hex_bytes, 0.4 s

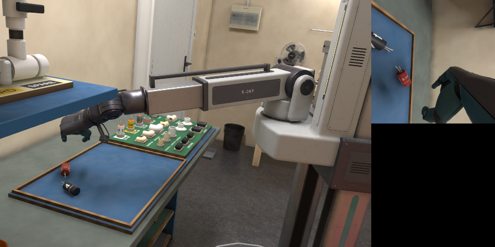R -332 408 1006, -16 74 66, -97 1 -24, 27, tips 15 16 122, 16 79 123, 6 36 87, -8 31 78, -18 33 70. Base. Camera 1337, 3 30 95, 99 -11 0

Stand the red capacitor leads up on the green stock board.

AAF9158E97B57807B2B5D800800800800800800800800800800800800800800800800800800
